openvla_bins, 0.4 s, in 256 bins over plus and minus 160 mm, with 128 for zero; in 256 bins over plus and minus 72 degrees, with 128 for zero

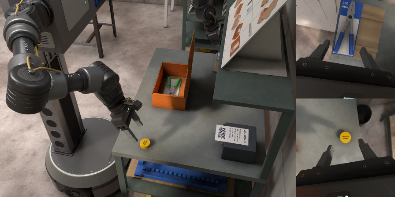R -42 121 1100, 45 72 54, -21 67 -71, 68. L 377 -254 1498, 52 70 49, -26 67 -69, 83. Base. Camera 1725, -4 -74 -67

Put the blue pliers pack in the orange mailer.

128 128 128 128 128 128 157 136 132 129 127 127 128 193 128 128 128
